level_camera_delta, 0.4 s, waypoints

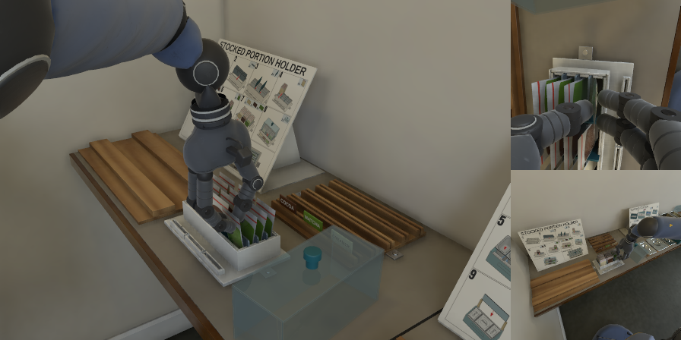R -46 428 709, 12 99 8, -83 14 -54, 3, tips 0 -14 176, 15 11 177, -15 12 177. Base. Camera 518, 0 44 90, 100 1 0

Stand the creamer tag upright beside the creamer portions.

R514486509517500474507t500497500i500504500m500503500 B500500500
